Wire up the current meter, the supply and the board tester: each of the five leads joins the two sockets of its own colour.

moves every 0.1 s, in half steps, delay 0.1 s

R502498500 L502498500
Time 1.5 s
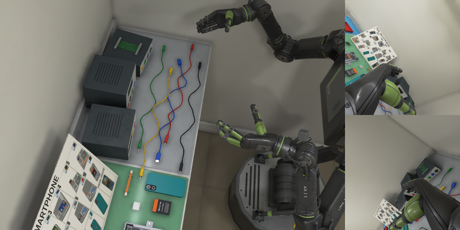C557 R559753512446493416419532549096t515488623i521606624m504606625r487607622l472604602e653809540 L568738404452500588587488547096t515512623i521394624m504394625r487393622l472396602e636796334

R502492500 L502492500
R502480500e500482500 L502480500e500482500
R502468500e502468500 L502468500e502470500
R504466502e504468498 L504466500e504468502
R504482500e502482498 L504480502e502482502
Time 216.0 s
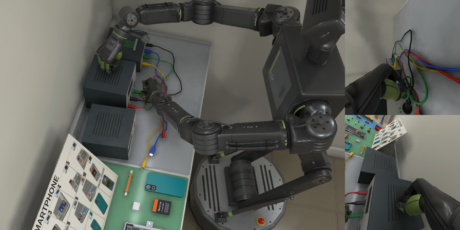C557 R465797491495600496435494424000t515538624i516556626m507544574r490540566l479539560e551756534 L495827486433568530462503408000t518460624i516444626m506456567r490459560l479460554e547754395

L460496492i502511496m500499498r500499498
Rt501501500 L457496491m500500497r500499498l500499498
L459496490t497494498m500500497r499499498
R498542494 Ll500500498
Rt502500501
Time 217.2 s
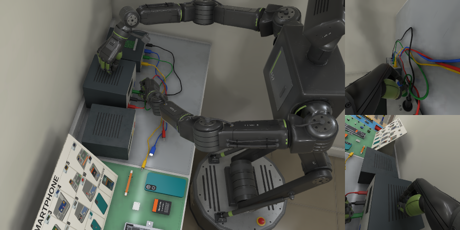C557 R465797491495600496435494424000t515538624i516556626m507544574r490540566l479539560e551756534 L493827486434569530461503408000t521457623i517442627m506455563r490457557l478459551e547754396

L486500494
L488500495
R501544496 L492500494
L496500495
Rt500502500 L501500496
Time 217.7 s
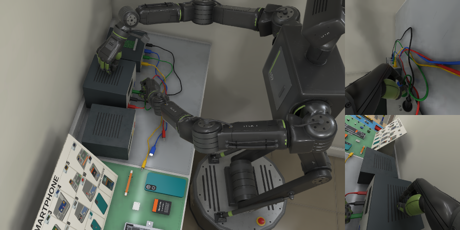C557 R465797491495600496435494424000t516537625i516556626m507544574r490540566l479539560e551756534 L494827486433568529462502407000t519458624i517442626m506455563r490457557l478459551e547754395

R503544497 L503500497r500499499l500499500
hold
L501500497
R503542497
Rt500503499
L497500499
hold
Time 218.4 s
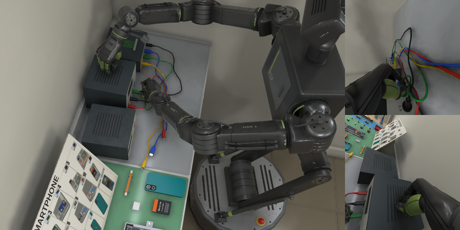C557 R465797491496600496435494424000t516536625i516556626m507544574r490540566l479539560e551756534 L494827486432568529463502407000t518458624i516442626m506455563r490456556l478458551e547754394

hold
Rt500504499
R503540497
R503522497 Lt498497498i501509497m500500502r500501501l500501501
R504500492t499504500 Lt498504500i500501499m500500504r501504504l501501503
R502476474500498500500 L510490493500494500500t498510500i499494499m500501509r500503508l501502505
R506452452t500501500 L525476488500484500500t497506501i499498499m500501506r500501505l501502507
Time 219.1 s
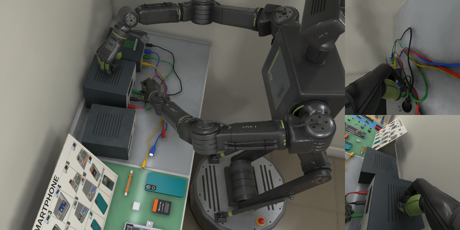C557 R465797490497600497436496424000t515540624i516556626m507544574r490540566l479539560e551755534 L494828486432568529463502407000t517460623i516442626m506456565r490459558l478459552e547753393

R512452425498496501500t500498500 L537464484502476499500t498512501i499492499m500500503r500500503
R514470405500494500500t500497500 L542460480501468497500i499493499m500500502r500500502l500501504
R510484394500494500500 L533466479503464497500t500506500i500494500m500500502r500500502
R508488393500494500500 L521476479503462497500m500500502r500500502
R506502400500496500500e481492439 L512486479501462497500m500500502r500500502
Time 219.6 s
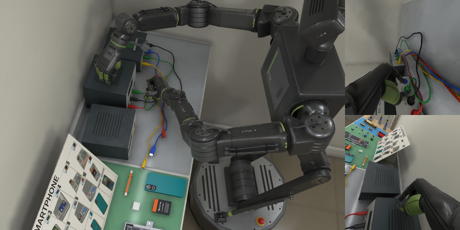C557 R467788467497600496439495421000t515538624i516556626m507544574r490540566l479539560e545753522 L502819480428569511490505401013t515473625i515433625m506456572r490460564l478461559e546751385

R507516410500496500500 L510484480501464497500m500500502
R507536429500496500500 L513482481501464497500
R508556447 L512484479501462497500e501506508
R506556467501498502500 L512484479501462497500e500504513
R505544482 L510484480501462497500e501508516
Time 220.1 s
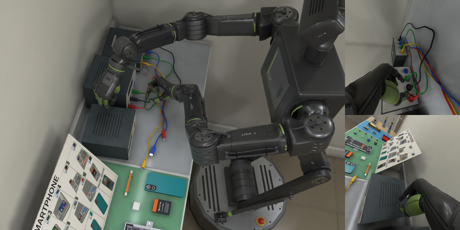C557 R468798447498600496442496419000t515537624i516556626m507544574r490540566l479539560e544756510 L505816474431571487525507403013t515473624i515433625m507457574r490460566l478461560e547752387

R502524493 L510490480501462497500e503512516
L512496477501462497500e504516520
L512500477501464497500e505518522
L512502477501464497500e506518519
L511504475501462497500e507520521
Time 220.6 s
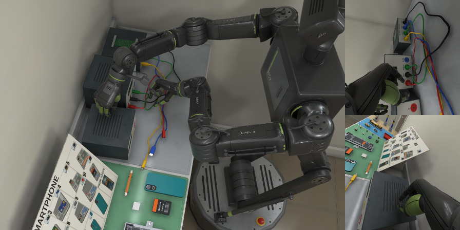C557 R468803445498600496442495419000t515537624i516556626m507544574r490540566l479539560e544758509 L508814468441573466557508418013t515473624i515433625m507456574r490460566l478461560e548757391

L511506475503462497500
L509506476501462497500e514536517
L509504476501464497500e521550514
L511504475501464497500e527558512
L510504474501462497500e530558514
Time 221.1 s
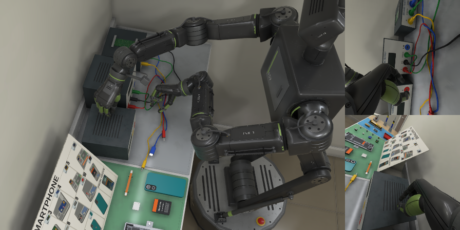C557 R467803446498600496442495419000t515537624i516556626m507544574r490540566l479539560e544757509 L511816461459576450582507443013t515473624i515433625m507456574r490460566l478461560e552768395

L510506474501462497500e524544517
L509504474501464497500
L509504474501464497500
L510504472501462497500
L510508474501464497500e505504517
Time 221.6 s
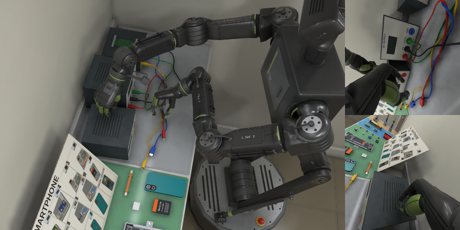C557 R468803446498600496442495419000t515537624i516556626m507544574r490540566l479539560e544758509 L514818453481578441597505475013t515473624i515433625m507456574r490460566l478461560e557775400

L510514474501464497500e503502516
L510524472501466497500e508510512
L510534472501468497500e514518510
L509532476502472499500
L508528481502480499500
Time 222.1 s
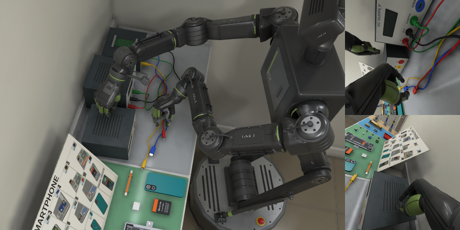C557 R468803446498600496442495419000t515537624i516556626m507544574r490540566l479539560e544758509 L517825446502579439600503508013t515473624i515433625m507456574r490460566l478461560e560778403

L505516488502490499500
hold
hold
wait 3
L506494498
hold
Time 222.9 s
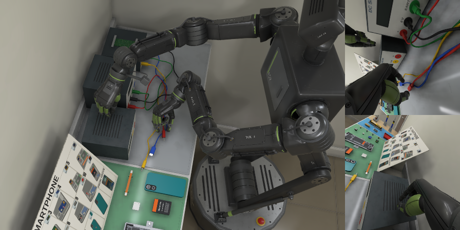C557 R468803446498600496442495419000t515537624i516556626m507544574r490540566l479539560e544758509 L518828444507580440599503514013t515473624i515433625m507456574r490460566l478461560e560779403

hold
hold
R504500499
R504506499
R506510498
R506512498
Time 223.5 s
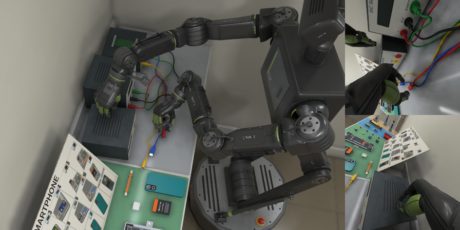C557 R468804446498600496442495419000t515537624i516556626m507544574r490540566l479539560e544759509 L518828444507580440599503514013t515473624i515433625m507456574r490460566l478461560e560779403

R506510498
R504510499
R504512499
R506512498
R505510496
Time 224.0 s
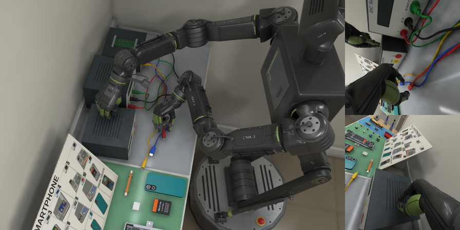C557 R468808446498600496442496419000t515537624i516556626m507544574r490540566l479539560e545760509 L518828444507580440599503514013t515473624i515433625m507456574r490460566l478461560e560779403

R506510498
R506514498
hold
Rt501499501
hold
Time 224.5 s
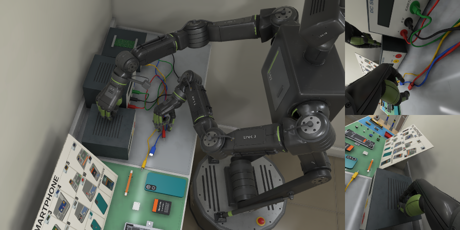C557 R469808445497600496442495419000t514538624i516556626m507544574r490540566l479539560e545761508 L518827444506580440599503514013t515473624i515433625m507456574r490460566l478461560e560779403

Rt502499501
R504518499
R506522498
R506528498
R506532498
R506536500
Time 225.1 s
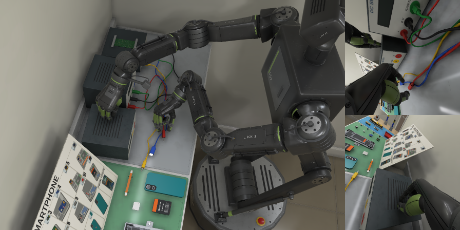C557 R469808445497600496442495419000t514537624i516556626m507544574r490540566l479539560e545761508 L519827445506580440599503514013t515473624i515433625m507456574r490460566l478461560e560779403

R506538500t503499501
R506538498
hold
Rt504498501
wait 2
R506540500 L499502498
Rt505499500 L499506498500502500500
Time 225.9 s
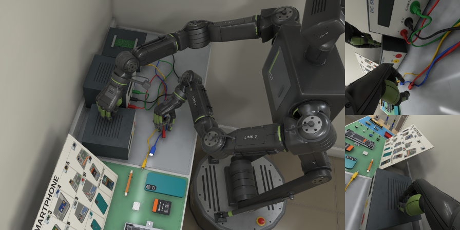C557 R469808445497600496442495419000t514538624i516556626m507544574r490540566l479539560e545761508 L519827444506580440599503514013t515473624i515433625m507456574r490460566l478461560e560779403

L499510498500504500500
Rt505498501 L497512499
R508540498 L497512499
L499512498
L499512498
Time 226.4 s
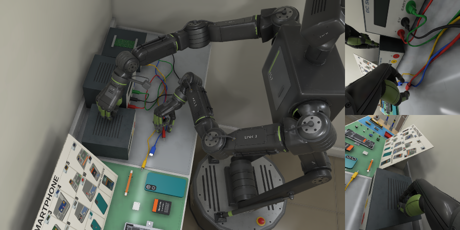C557 R469808445496600496442495419000t514538624i516556626m507544574r490540566l479539560e545761508 L519830445505580440599503513013t515473624i515433625m507456574r490460566l478461560e561781403

Rt506497501 L499512496
L499510496
L499510496
Rt506497502 L497510499
L497512499
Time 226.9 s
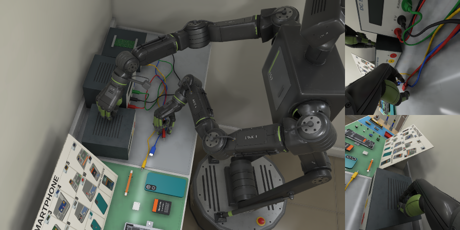C557 R469808445496600496442495419000t514538624i516556626m507544574r490540566l479539560e545761508 L519833444505580440599503513013t515473624i515433625m507456574r490460566l478461560e562782404

L499512498
Rt507497502 L499498496
Li500501500
Rt507496502
Rt507496501
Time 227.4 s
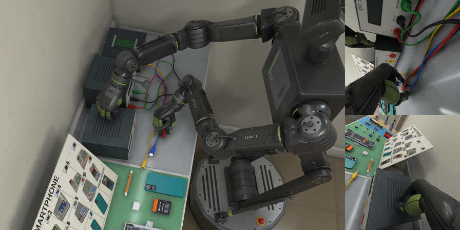C557 R468808445496600496442495419000t514538625i516556626m507544574r490540566l479539560e545761508 L519834444505580440599503513013t515473624i515433625m507456574r490460566l478461560e562782404

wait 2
L497498499
L497496499t500495500i500504500
L497496499
Rt507496501 Li500504500
Lt500496500i500505500
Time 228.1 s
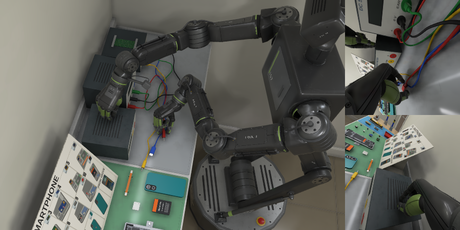C557 R468808445496600496442495419000t515538624i516556626m507544574r490540566l479539560e545761508 L518833445505580440599503513008t515469624i515436625m507456574r490460566l478461560e562781404

Lt500496500
Lt500496500i500505500
Lt500496500i501505500
Lt500499500i500502500
Rt508496502 Lt501491497i502509497m500500499r500500499l501500499
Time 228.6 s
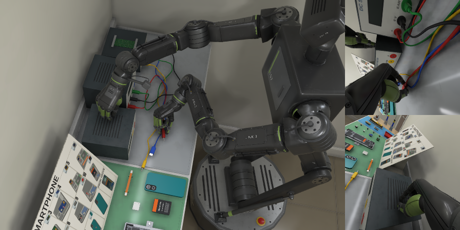C557 R468808445496600496442495419000t515537624i516556626m507544574r490540566l479539560e545761508 L518833445505580440599503513002t515466625i516441626m507456574r490460566l478461560e562781404

Lt501484495i502516494m500500497r500500497l501500497
Lt502481493i503519493
Lm500500497r500500497
Lm500500497r500500497l501500497
Lm500500497
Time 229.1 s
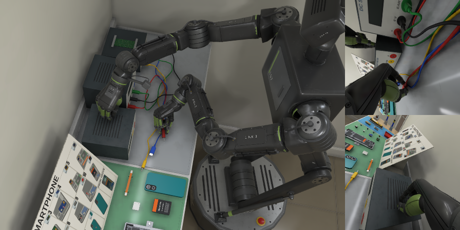C557 R468808446496600496442495419000t515538624i516556626m507544574r490540566l479539560e545761508 L518833445505580440599503513000t515464624i516442626m507456571r490460563l479461557e562781404

Lm500500497r500500497
Lm500500497r500500497l500500498
hold
Lm500500497r500499498l500499498
Rt508495502 L497502497
hold
Lm500499498r499499499l500499499
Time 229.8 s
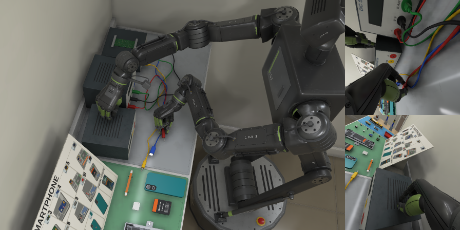C557 R468808446496600496442495419000t515538624i516556626m507544574r490540566l479539560e545761508 L518833445505580440599503513000t515464624i516442626m507456565r490459558l479460552e562781404

hold
hold
Rt507495502 L499498498500508500500m500500499r500499499l500499499
L501492497500518500500
L501486496500526500500
Rt507494502 L501482497502532499500
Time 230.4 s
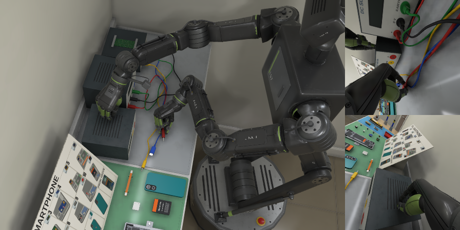C557 R468808445496600496442494419000t515538625i516556626m507544574r490540566l479539560e545761508 L518832445500580440600503504000t515464624i516442626m507455563r490458556l478458551e561781400

L501482497502536499500
L501482497500538500500
L501482497500538500500
Rt508495501 L501482497499536498500e486480456
L499484496499536498500e486476456
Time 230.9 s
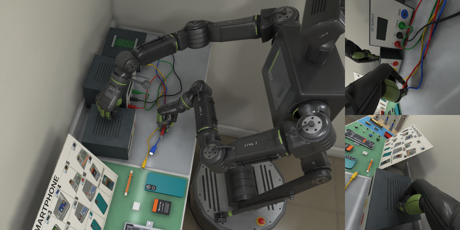C557 R468808445496600496442494419000t515537625i516556626m507544574r490540566l479539560e545761508 L518827445479580443595503470000t515464624i516442626m507455563r490458556l478458551e558778387

L495488497500536500500e490478455
L492492496502536499500
L489494497502536499500
Rt508495501 L487494498502536499500
L487496500500536500500
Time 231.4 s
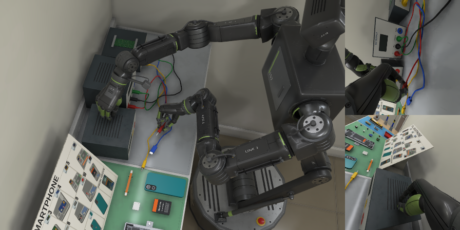C557 R468808445496600496442495419000t515537625i516556626m507544574r490540566l479539560e545761508 L515824445462580453579503439000t515463624i516442626m507455563r490458556l478458551e556772375

L487494498500538500500
L487494498502538499500e497470457
Rt507495501 L489496497502536499500e497468459
L487496498502536499500
L487494498502536499500
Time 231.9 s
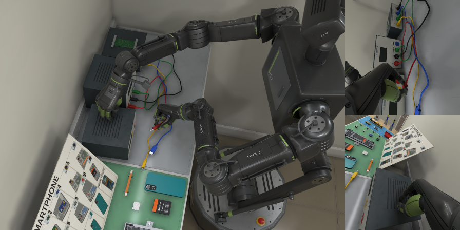C557 R468808445496600496442495419000t515537624i516556626m507544574r490540566l479539560e545761508 L512823446448580469554502416000t515463624i516442626m507455563r490458556l478458551e556765365

L486494496502536499500
Rt502499501i500497499 L486498496502538499500
Rt501504499i501493497m500500497r500500498l500501498 L484502497500538500500
Rt501506499i501492497r500500497l501500497 L484508497500536500500
Rm500500497l501501497 L482512497502536499500e491460490
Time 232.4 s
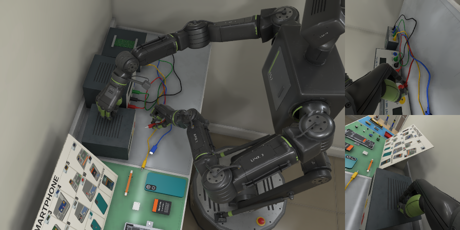C557 R469808445497600496442495419000t514538623i517552624m507544573r490540565l478539559e545761508 L508823446441580489521502402000t515463624i516442626m507455563r490458556l478458551e555757358

Rm500500497r500500497l501501497 L480512498502538499500
R503540497m500500497r500500497l501500498 L482512497502536499500
Rm500500497r500500497l500500498 L485510499502528499500
Rm500500497r500500497l500500498 L489508497502520499500
Rm500500497r500500497l500500498 L493504498499512498500
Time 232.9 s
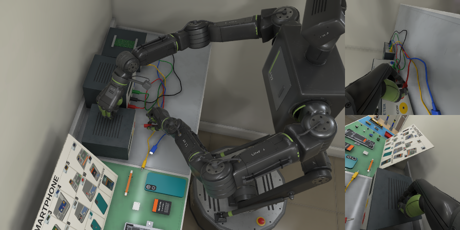C557 R469808445497600496442495419000t513538623i517550623m507544568r490540561l479540555e545761508 L504826447440579508491503400000t515463624i516442626m507455563r490458556l478458551e552747360

Rm500500497l500501498 L496502499
Rm500500497r500501498l500501498
Rm500500497
Rm500501498r499501499l500501498 L499502496502500499500
Rr499501499
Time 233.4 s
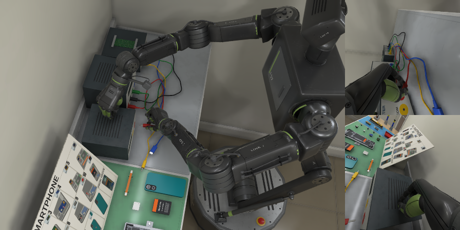C557 R469808445497600496442495419000t513538623i517550623m507544564r491541558l479541552e545761508 L503826447441580509487502401000t515463624i516442626m507455563r490458556l478458551e551746361

Rm500501499 L495502497501500502500
Rr500501499 L491500497501502508500
Rr500502499 L488502495501504510500
L487502494502504512500
L486502496504504511500
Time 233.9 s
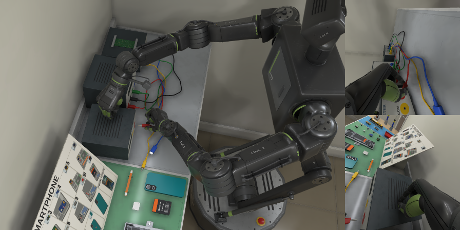C557 R469808445497600496442495419000t513538623i517550623m507545563r490542556l478542551e545761508 L502826447436576511485502401000t515463624i516442626m507455563r490458556l478458551e553750358

L486502496502502506500
L487502498501500502500
L485500500
L487502500
L489500497
